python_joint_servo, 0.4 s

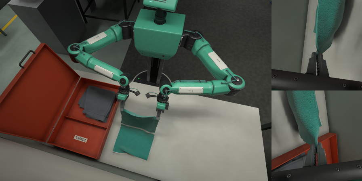R joints 98 36 -98 115 -125 78 -6, 635 -113 1070, 64 0 -77, 77 0 64, 4. L joints 94 39 -93 116 53 -81 -9, 634 127 1070, 64 0 -77, -77 0 -64, 4. Torso joints 658. Base. Camera 898 87 1944, -42 -15 -89, -26 96 -4
right.servo_j([1.718, 0.633, -1.706, 2.009, -2.186, 1.363, -0.102])
right.gripper.move(0.004)
left.servo_j([1.642, 0.672, -1.616, 2.026, 0.927, -1.410, -0.154])
left.gripper.move(0.004)
torso.move(0.658)
base.move(0.000, 0.000, 0.000)

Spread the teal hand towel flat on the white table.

right.servo_j([1.679, 0.653, -1.751, 2.132, -2.239, 1.390, 0.009])
right.gripper.move(0.000)
left.servo_j([1.599, 0.699, -1.659, 2.150, 0.879, -1.438, -0.050])
left.gripper.move(0.000)
torso.move(0.655)
